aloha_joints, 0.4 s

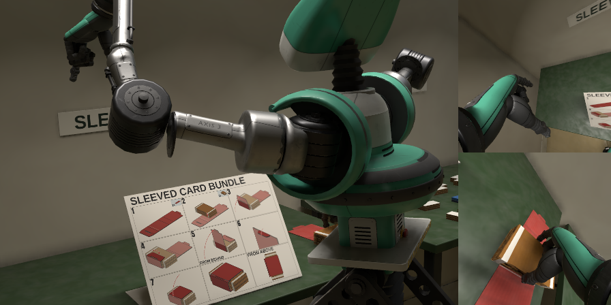R joints 26 114 -91 132 -15 -43 118, 201 -489 35, -7 -19 -98, 92 -40 1, 54, tips 14 -2 124, 15 90 125, 6 45 63, -10 43 56, -22 42 51. L joints 107 41 -50 89 70 -112 38, 502 211 563, 0 0 -100, -100 0 0, 72, tips 15 12 123, 15 -105 124, 6 -43 75, -10 -40 66, -21 -39 59. Torso joints 300. Base. Camera -312 1149 634, 46 -86 -20, -88 -47 -4
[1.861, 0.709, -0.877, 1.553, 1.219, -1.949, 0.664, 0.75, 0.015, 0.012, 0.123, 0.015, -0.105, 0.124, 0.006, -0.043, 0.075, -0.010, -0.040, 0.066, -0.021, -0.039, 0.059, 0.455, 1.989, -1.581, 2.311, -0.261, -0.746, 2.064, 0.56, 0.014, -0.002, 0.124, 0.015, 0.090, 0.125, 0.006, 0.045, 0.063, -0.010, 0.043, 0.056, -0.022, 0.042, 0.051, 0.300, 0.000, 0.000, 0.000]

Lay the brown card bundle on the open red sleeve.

[1.861, 0.709, -0.877, 1.552, 1.219, -1.949, 0.664, 0.75, 0.015, 0.012, 0.123, 0.015, -0.106, 0.124, 0.006, -0.043, 0.074, -0.010, -0.040, 0.066, -0.021, -0.039, 0.059, 0.456, 1.989, -1.586, 2.316, -0.255, -0.758, 2.070, 0.41, 0.016, 0.034, 0.122, 0.018, 0.054, 0.118, 0.006, 0.044, 0.063, -0.010, 0.043, 0.056, -0.021, 0.041, 0.051, 0.301, 0.000, 0.000, 0.000]
